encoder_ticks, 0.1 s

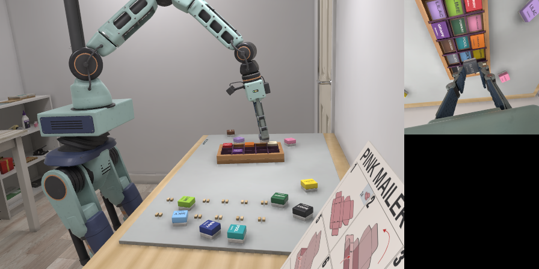R joints -30 46 -21 94 27 34 -17, 597 149 99, 17 4 -98, -21 98 1, 33. Torso joints 423. Base. Camera 706 -1052 401, -26 93 -24, 97 25 -8
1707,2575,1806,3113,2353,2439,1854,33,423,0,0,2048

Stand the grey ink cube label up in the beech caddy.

1742,2569,1801,3144,2361,2422,1846,25,424,0,0,2048
